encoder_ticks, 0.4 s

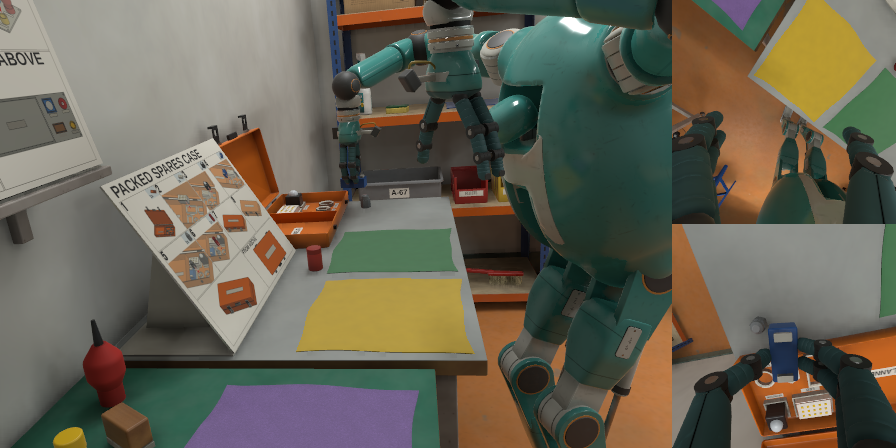R joints 73 92 -69 113 93 -75 -28, 409 -380 99, 0 0 -100, 41 91 0, 25, tips 0 -21 146, 12 21 147, -12 21 147. L joints 83 86 -47 126 -72 99 -8, 356 269 250, -1 0 -100, 33 -94 0, 126, tips 0 75 145, 12 -74 147, -12 -74 147. Torso joints 463. Base. Camera 601 974 400, -9 -95 -30, -99 13 -9
2873,3099,1269,3333,3109,1196,1733,25,0,-21,146,12,21,147,-12,21,147,2995,3030,1517,3486,1231,3179,1962,126,0,75,145,12,-74,147,-12,-74,147,463,0,0,2048

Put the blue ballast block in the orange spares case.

2912,2921,1275,3111,3078,1144,1603,10,0,-12,143,12,13,145,-12,14,144,2995,3030,1517,3487,1232,3179,1962,126,0,75,145,12,-74,147,-12,-74,147,463,0,0,2048
